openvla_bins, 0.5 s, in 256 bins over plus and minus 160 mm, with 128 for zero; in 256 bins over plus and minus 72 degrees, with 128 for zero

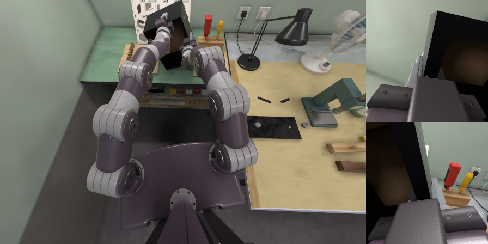R 35 -501 793, 3 -90 43, 93 -13 -34, 20. L -88 -544 709, 4 -91 42, 36 40 84, 21. Base. Camera 1548, 0 -41 -91

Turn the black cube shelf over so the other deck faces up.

103 113 95 128 168 110 0 82 133 140 127 168 111 0 128 128 128
